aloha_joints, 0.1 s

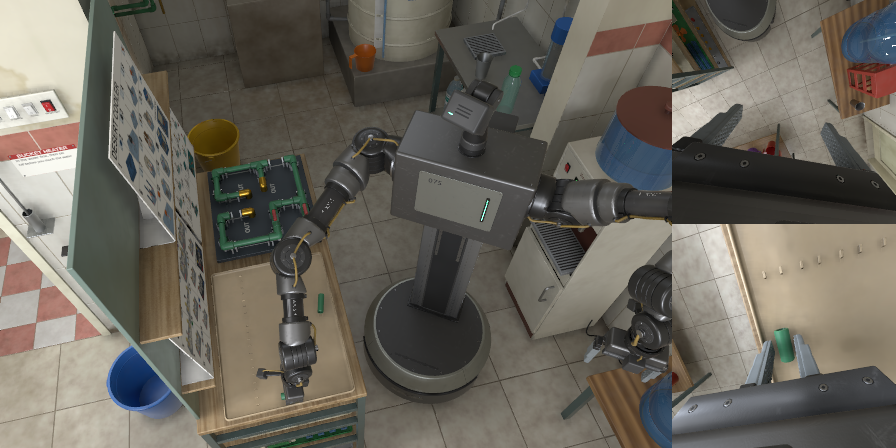R joints 80 18 -113 53 -64 -4 4, 650 -294 26, 12 -17 -98, -82 -57 0, 29. L joints -20 133 23 115 -68 34 138, 419 446 398, 0 0 -100, 0 100 0, 110. Torso joints 818. Camera 1038 70 1549, -53 -25 -81, -38 92 -3
[-0.347, 2.321, 0.408, 2.006, -1.192, 0.600, 2.413, 1.00, 1.396, 0.308, -1.976, 0.927, -1.118, -0.076, 0.076, 0.26, 0.818]

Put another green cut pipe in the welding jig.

[-0.347, 2.321, 0.408, 2.006, -1.192, 0.600, 2.413, 1.00, 1.387, 0.303, -1.978, 0.915, -1.109, -0.077, 0.071, 0.26, 0.818]
